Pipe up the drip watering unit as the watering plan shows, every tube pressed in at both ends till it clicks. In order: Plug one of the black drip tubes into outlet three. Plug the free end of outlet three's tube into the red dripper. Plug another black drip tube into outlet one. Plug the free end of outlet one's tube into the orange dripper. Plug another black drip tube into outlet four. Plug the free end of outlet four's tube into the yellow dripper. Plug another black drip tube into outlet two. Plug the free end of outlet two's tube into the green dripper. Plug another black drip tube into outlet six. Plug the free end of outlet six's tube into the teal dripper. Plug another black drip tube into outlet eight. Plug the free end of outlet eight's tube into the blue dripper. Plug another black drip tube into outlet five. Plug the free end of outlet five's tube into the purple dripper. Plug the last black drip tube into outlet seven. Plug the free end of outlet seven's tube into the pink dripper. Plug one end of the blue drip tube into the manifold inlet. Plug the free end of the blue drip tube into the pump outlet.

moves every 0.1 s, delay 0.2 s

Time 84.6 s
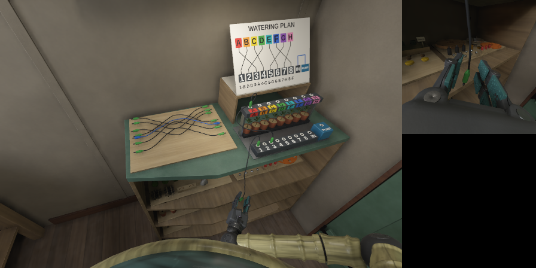C545 R553721359538515591588524459018e638661285

hold
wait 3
R501491496496498497500
R502480492492495494500
R503473490489492492500
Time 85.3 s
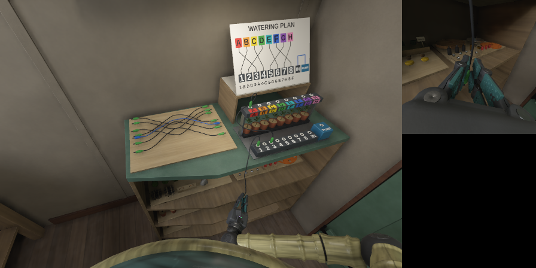C545 R554720358537516591589522460010e639660285

R504470491489490490500
R503470495489489490500
R502471499489488491500e525466499
R501473501489487491500
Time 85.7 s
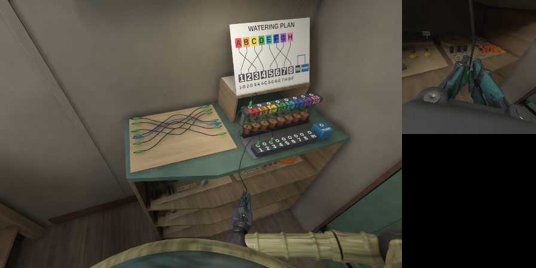C545 R555708354527527592596503471010e650647286

R502474501490486491500
R502475503490486491500
R501476503490486492500
R500477503490486492500
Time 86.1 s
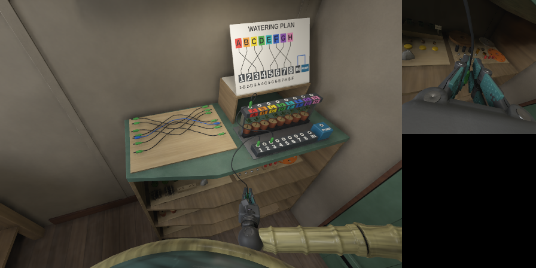C545 R555698354514537592599489489010e659631286

R500477504490486492500
R501478504490486491500
R501478503490486491500
R500478503489486492500
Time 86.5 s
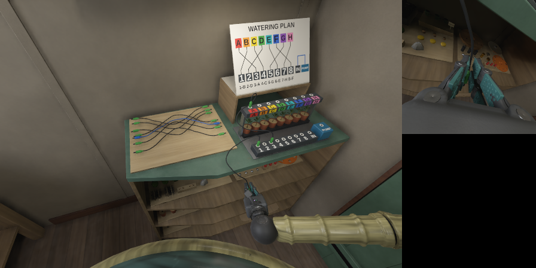C545 R556688355501549587596476512010e666614286

R500479503489486492500
R501479504489486492500
R501479503489486492500
R500479503490486492500
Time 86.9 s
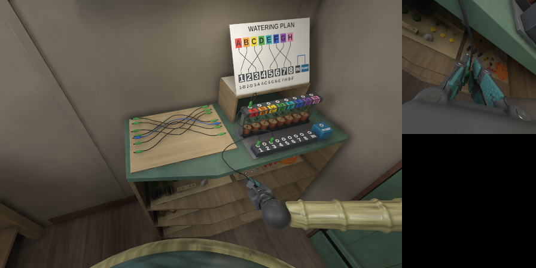C545 R556679356491562578587468537010e670596286

R500480503490486491500
R501480503489486491500
R501479503489486491500
R500478504489486491500e493454508
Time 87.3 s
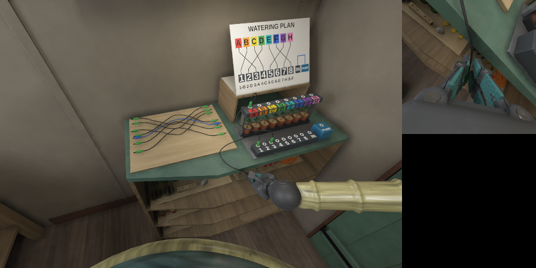C545 R556670357484575565572464559010e671577287

R500479504489486491500e490455509
R501479503489486492500e488451508
R501478503490486491500
R501478503490486491500
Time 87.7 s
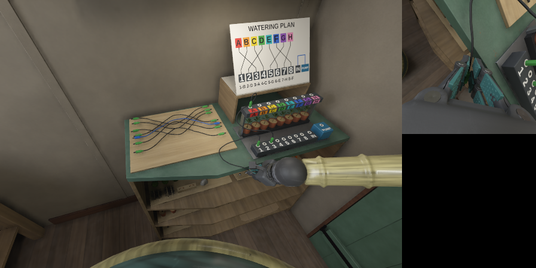C545 R557661358482586549553467578010e667557290

R500478503489486491500
R501477504489486491500
R501476504489486491500e482467508
R501475504490486491500
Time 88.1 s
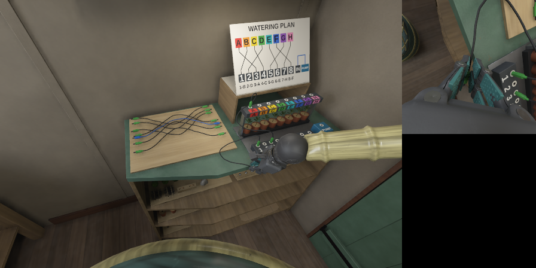C545 R557652359485594532531474591010e659538294

R501475503490486491500
R501475504489486491500
R501474506490486492500
R503473511494490496500
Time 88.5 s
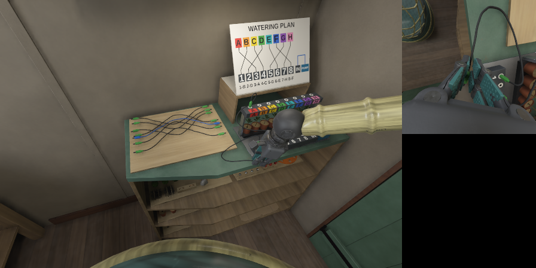C545 R558640360494599513505488599010e653528297

R505473516498495501500
R506475518504502505500
R505477519509508509500
R504479518511511510500
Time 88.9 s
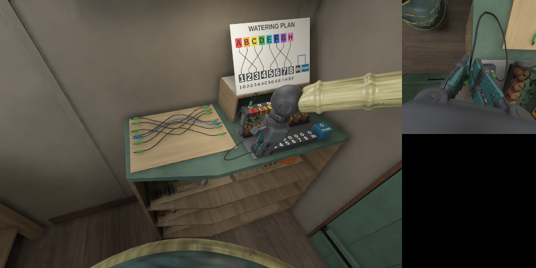C545 R560629365494600508496492600010e653524294

R504481517511512510500
R504481516511512511500
R504481515511512511500
R504481515511512510500
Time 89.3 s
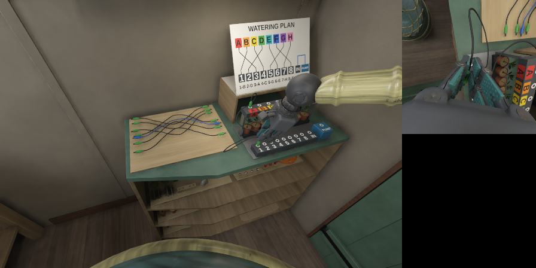C545 R562620373482595525514477596010e660527284

R504482515511512510500
R504483515511512511500
R504483515511512511500e512511485
R504483516511512510500e511512488
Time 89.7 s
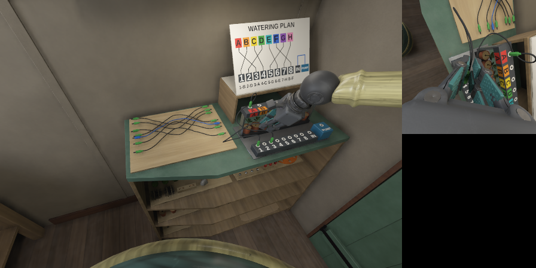C545 R564612380474586544536466587010e665529277

R503484516511512510500
R503485517511512511500
R503486517512511512500
R502488517512511512500
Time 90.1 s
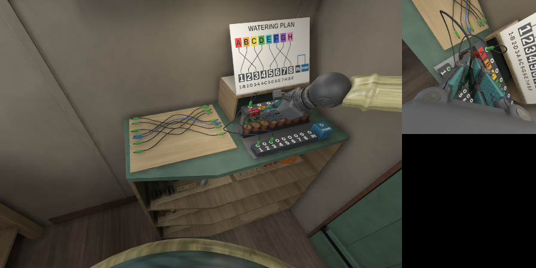C545 R565605387471573562556461573010e669534273

R502490518511511512500
R501491520511510512500
R501493520511510513500
R501495520512510513500
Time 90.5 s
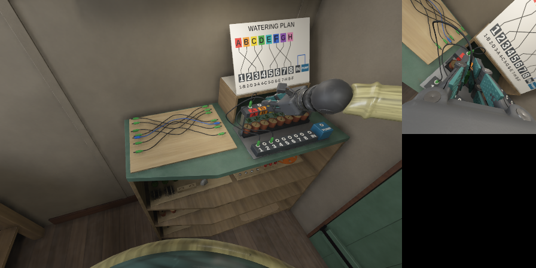C545 R566600395471556577574462556010e672544273

R501497520512509513500
R499500521511509514500
R498501521511509514500
R498503520512508513500e498545515
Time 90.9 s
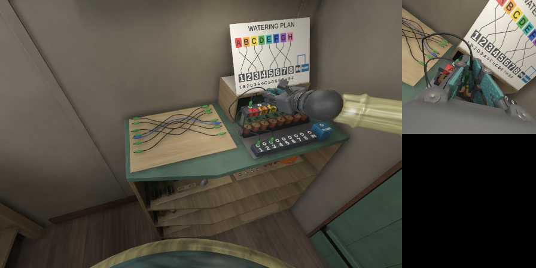C545 R567598404473538589587471539010e674559278

R499504520512508513500e498547514
R500506521512508514500
R499509519511508513500
R498515515510507511500
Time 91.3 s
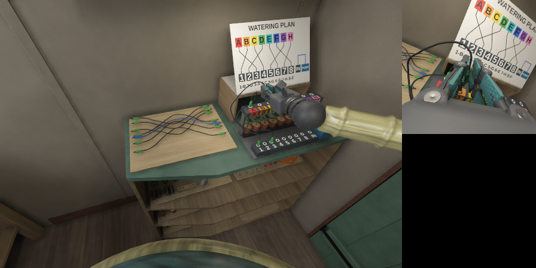C545 R566600414479515597597487523010e672578285

R499518511508505509500
R499516507505503506500
R499512503503502504500
R499507501
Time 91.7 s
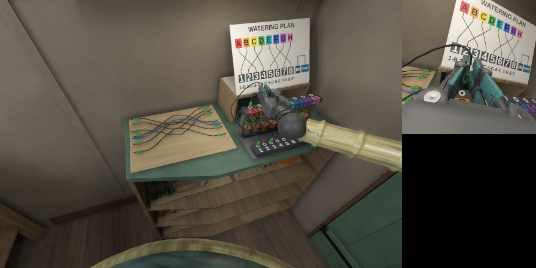C545 R566606419485502599599499515010e669592289

hold
hold
hold
hold
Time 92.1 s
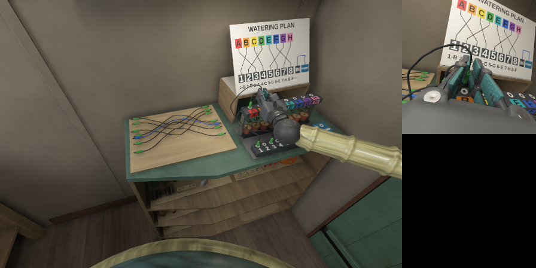C545 R566608419486501599599500514010e669595290

R501503501501500500500
R503506502
R503507502
R503506501
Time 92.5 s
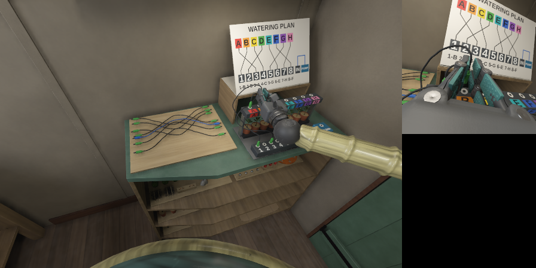C545 R566609420486500599599500514010e669596289

R501506500
R500505500
R499505500
R499506500
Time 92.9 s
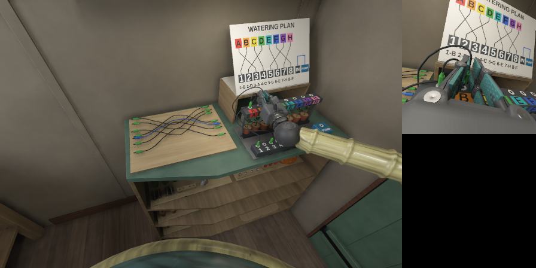C545 R567612420486500599599500514010e669597289

hold
hold
R499501501
R500497500
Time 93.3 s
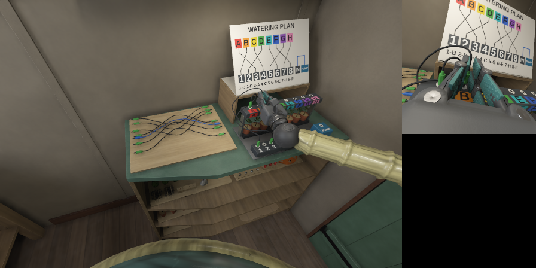C545 R567612420486498599599500514010e669598289

R500496499
R500496497
R499498497
R499500499
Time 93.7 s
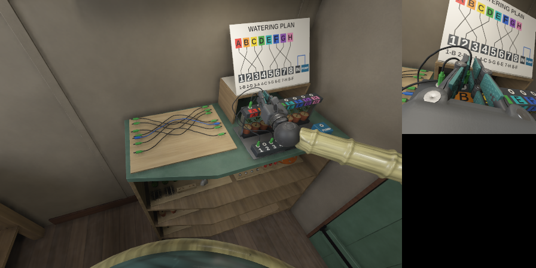C545 R567611420486500599599500514010e669596288

R500502501
R500503500
R499504499
R499504500
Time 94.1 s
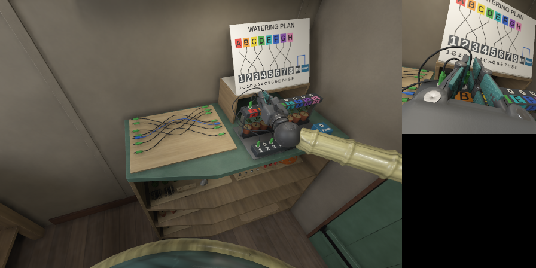C545 R568611419486500599599500514010e669597288

R500504500
hold
R500502500
hold
